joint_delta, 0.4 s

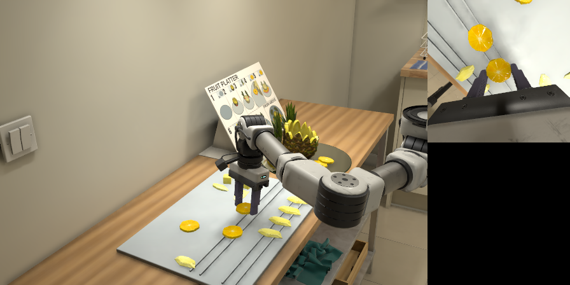R joints -79 93 84 119 90 96 -109, 649 164 61, 4 10 -99, 94 -35 0, 52. Torso joints 610. Base. Camera 128 1129 718, 50 -78 -39, -85 -52 -4

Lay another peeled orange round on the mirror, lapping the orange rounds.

R504502497506496502495498 B500500500
